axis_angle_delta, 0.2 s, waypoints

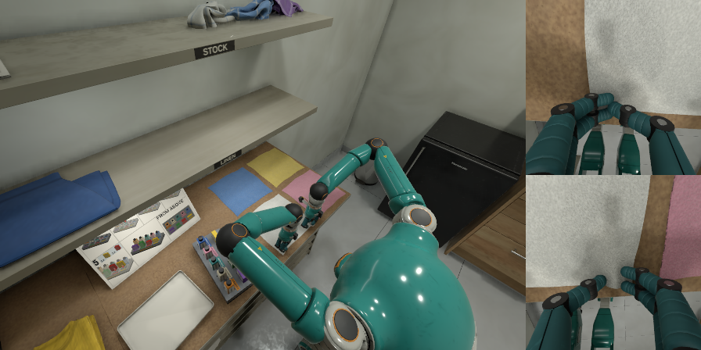R 402 -146 17, 0 -2 -100, 4 -100 2, 19, tips 0 -18 144, 12 18 145, -12 18 145. L 399 22 16, 0 2 -100, 4 -100 -2, 0, tips 0 1 137, 12 -7 141, -12 -7 141. Base. Camera 115 475 949, 50 -51 -70, -68 -73 5

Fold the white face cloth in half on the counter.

right position: 0.0 0.1 -0.1; gripper: 0.0; thumb: 0.0 2.2 -1.0; index: 0.0 -1.8 -0.7; middle: 0.0 -1.7 -0.7
left position: 0.0 -0.2 0.0; gripper: 1.7; thumb: 0.0 1.6 0.9; index: 0.0 -0.9 0.6; middle: 0.0 -0.9 0.6
base: 0.0 0.0 0.0
